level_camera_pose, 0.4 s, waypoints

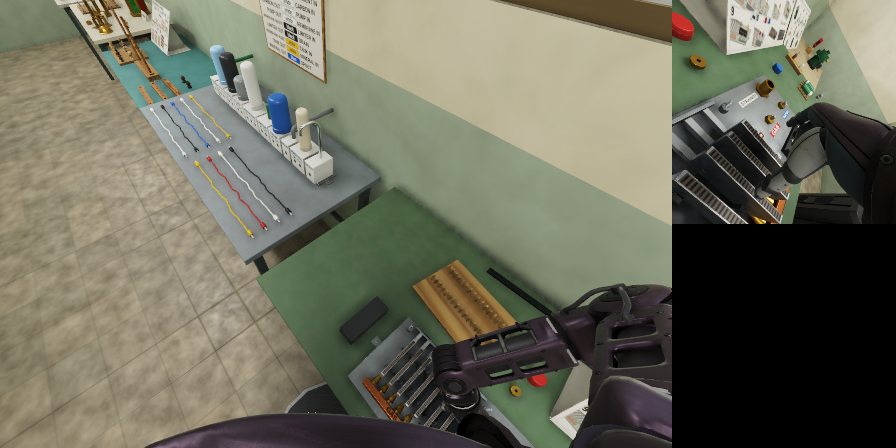R 271 694 -18, -7 99 -16, 72 -6 -69, 60, tips 13 -10 103, 13 89 104, 5 37 63, -9 34 55, -18 32 50. Base. Camera 794, 0 80 59, 100 0 0
R568673246493599484572494431060t500500500i500500500m500500500r500500500l500500500 B500500500

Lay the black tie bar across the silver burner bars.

R567671246493599485565493424041t500516493i500487495l500500501
